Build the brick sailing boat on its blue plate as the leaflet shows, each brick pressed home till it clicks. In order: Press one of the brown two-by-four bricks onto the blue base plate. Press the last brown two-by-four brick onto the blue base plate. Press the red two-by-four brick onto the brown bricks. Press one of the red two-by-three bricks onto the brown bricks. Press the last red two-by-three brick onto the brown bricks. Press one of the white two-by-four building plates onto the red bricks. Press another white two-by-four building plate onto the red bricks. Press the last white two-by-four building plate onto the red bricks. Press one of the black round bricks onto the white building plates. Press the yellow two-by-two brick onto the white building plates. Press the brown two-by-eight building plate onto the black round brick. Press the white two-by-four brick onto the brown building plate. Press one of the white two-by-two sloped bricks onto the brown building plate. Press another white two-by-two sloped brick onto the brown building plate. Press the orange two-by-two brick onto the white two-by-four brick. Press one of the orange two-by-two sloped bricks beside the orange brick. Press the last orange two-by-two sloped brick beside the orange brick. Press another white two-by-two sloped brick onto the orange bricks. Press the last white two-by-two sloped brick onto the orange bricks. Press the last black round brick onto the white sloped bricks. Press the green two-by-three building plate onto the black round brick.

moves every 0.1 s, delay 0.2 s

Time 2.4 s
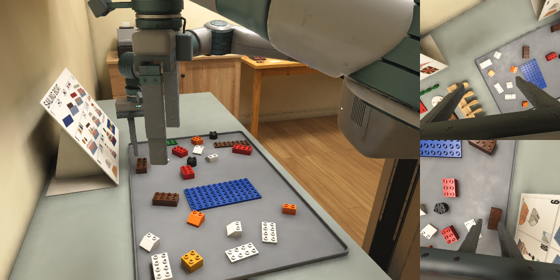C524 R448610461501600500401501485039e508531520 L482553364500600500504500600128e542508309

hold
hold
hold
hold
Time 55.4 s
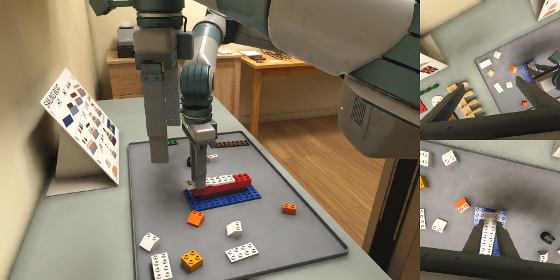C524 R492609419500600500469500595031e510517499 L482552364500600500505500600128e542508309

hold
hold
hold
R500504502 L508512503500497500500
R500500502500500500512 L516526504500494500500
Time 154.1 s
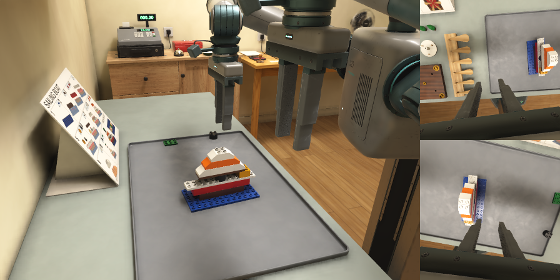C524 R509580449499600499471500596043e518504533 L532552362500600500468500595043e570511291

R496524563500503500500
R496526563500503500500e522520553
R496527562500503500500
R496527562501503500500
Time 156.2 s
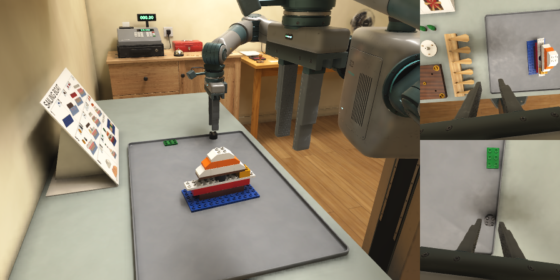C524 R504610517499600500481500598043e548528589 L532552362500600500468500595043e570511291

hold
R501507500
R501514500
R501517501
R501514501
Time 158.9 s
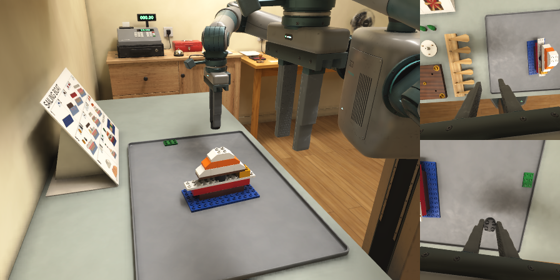C524 R505592481500600500476500597030e526513559 L532552362500600500468500595043e570511291

R504480437500497500500
R504481437500497501500
R504482436499497501500
R504484436499497501500
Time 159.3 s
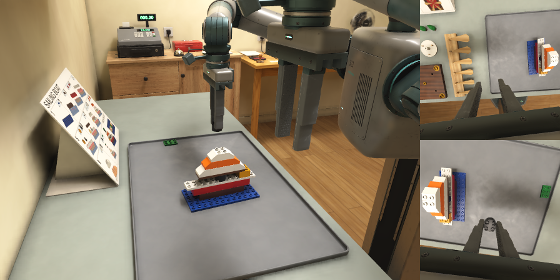C524 R505586461500600501473499596030e519509544 L532552362500600500468500595043e570511291

R504487436499497500500e492491438
R504492439e494495440
R504500451499498500500
R503507467
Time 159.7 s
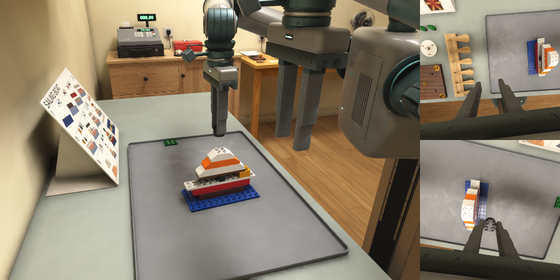C524 R506580439500600501469499595030e515505522 L532552362500600500468500595043e570511291

R502508484
hold
hold
hold
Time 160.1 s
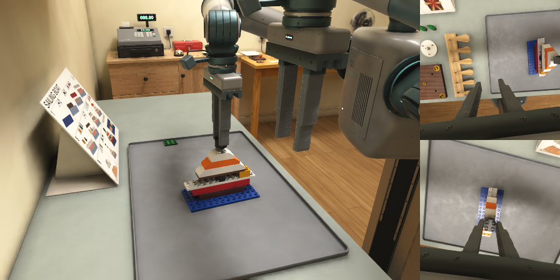C524 R507582424500600500468500595030e513506509 L532552362500600500468500595043e570511291

hold
hold
hold
hold
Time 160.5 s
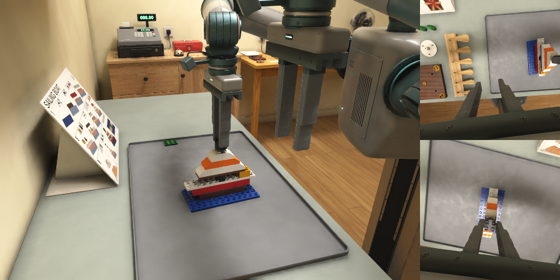C524 R507582424500600500468500595030e513506509 L532552362500600500468500595043e570511291

R501499502
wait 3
R502503501
R503506500
R502505502
R500501503
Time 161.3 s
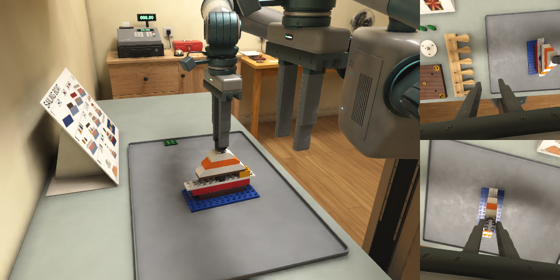C524 R507582425500600500468500595030e513506509 L532552362500600500468500595043e570511291

R499500501
R500500499
R501500500
R502499502
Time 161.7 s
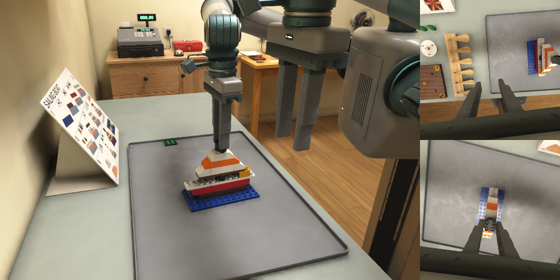C524 R507583425500600500468500595030e513507509 L532552362500600500468500595043e570511291

R502500502
R501501502
R501505501500499501500
R501508501
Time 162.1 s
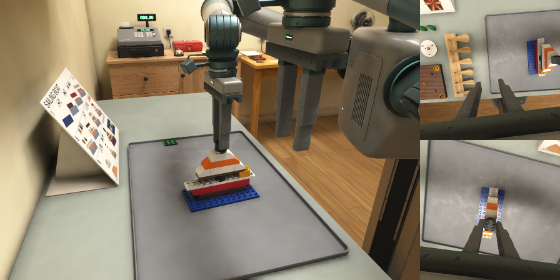C524 R507584424500600500468500595030e513507509 L532552362500600500468500595043e570511291

R501509501
hold
R502507502500500500500
R502506502
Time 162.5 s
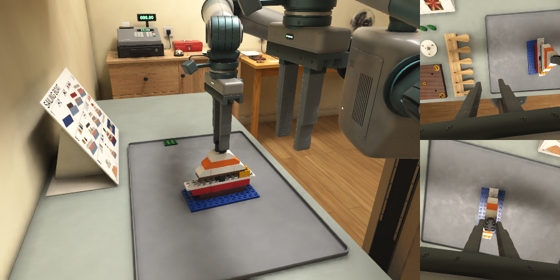C524 R507584424499600500467500595030e513507509 L532552362500600500468500595043e570511291

hold
R502505502
R502503502
R502500501500500500500
R502499501
R502499501500500500513
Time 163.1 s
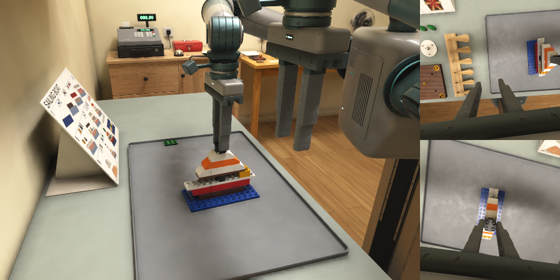C524 R507584424498600500467500595030e513507509 L532552362500600500468500595043e570511291

hold
hold
R501499501
R500497501
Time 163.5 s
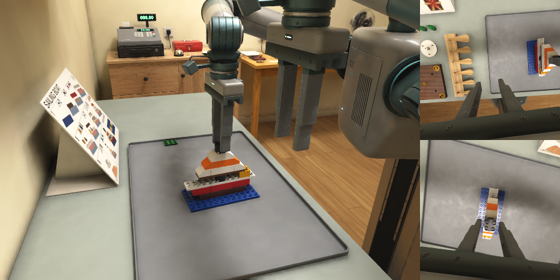C524 R507584424499600500468500595043e513507509 L532552362500600500468500595043e570511291

R499484504500498500500
R496471510500495500500
R488470526500486500500
R479480542500478500516
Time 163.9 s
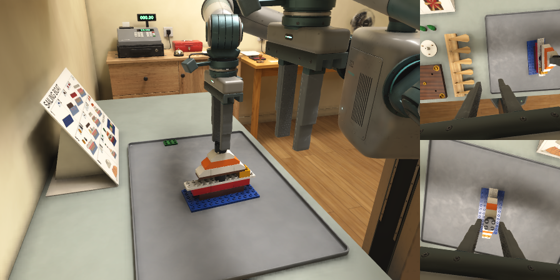C524 R506580425499600500465500594043e514505510 L532552362500600500468500595043e570511291

R472496554500471500500
R470508558501469500500
R471516557501469500500
R471519555501469501500
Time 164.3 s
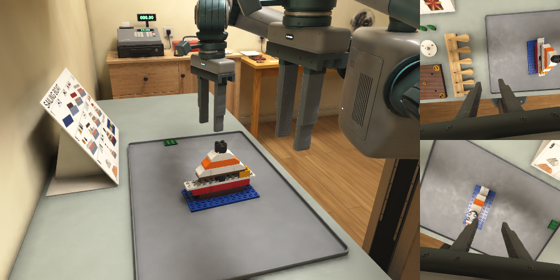C524 R498577441499600499439500579059e514508526 L532552362500600500468500595043e570511291

R472522555501469501500e505524543
R472524555501470501500e507524542
R472526555500470500500e508524539
R472528555500471500500
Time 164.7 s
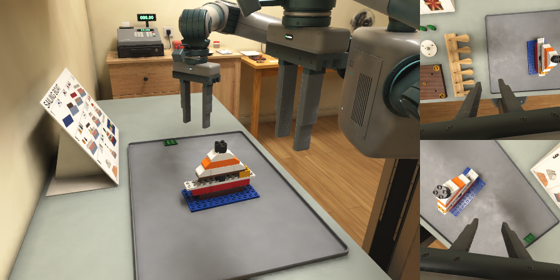C524 R488584460499600500415499552059e516516541 L532552362500600500468500595043e570511291

R472528554501471500500
R473529553501471500500
R473529553501471500500
R473530553501471500500
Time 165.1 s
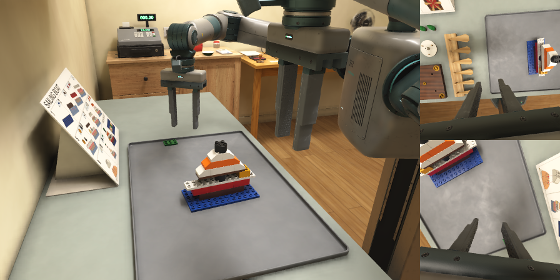C524 R478594479500600499402500520059e520525554 L532552362500600500468500595043e570511291

R473530552500471501500
R474529549500472501500
R479525542500477501500
R484519532501482500500
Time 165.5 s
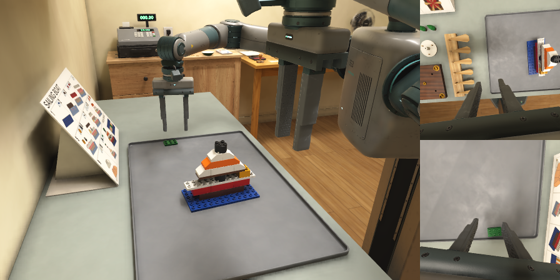C524 R470603495500600499401500489059e523531561 L532552362500600500468500595043e570511291

R491511519
hold
R500501503500499501500
hold
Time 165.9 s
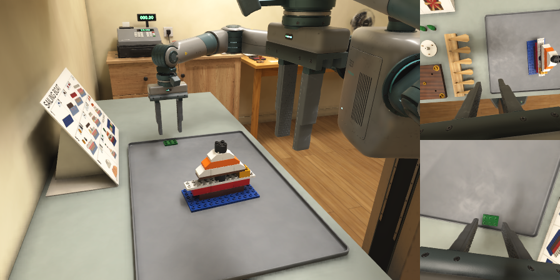C524 R465610505500600500405500470059e525536565 L532552362500600500468500595043e570511291

hold
R500512500
R500525499
R501530499
